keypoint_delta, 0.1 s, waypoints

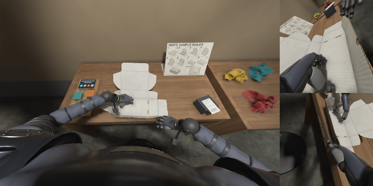R 195 674 133, 20 96 -19, -68 28 68, 28, tips 56 104 74, 27 140 101, 4 153 102, -17 144 98, -40 121 87. L -110 704 337, 0 100 1, -90 0 -43, 75, tips 15 -3 124, 21 -95 125, 4 -90 125, -12 -91 122, -28 -92 108. Base. Head 8 57. Camera 721, 0 84 54, 100 0 0

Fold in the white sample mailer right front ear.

R460484583550462478557482457i500503496m500500500r499500500l500501498 L499518501490497493498503496t501500500i500504500m500491502r500500500l500500500 B500500500 E503498
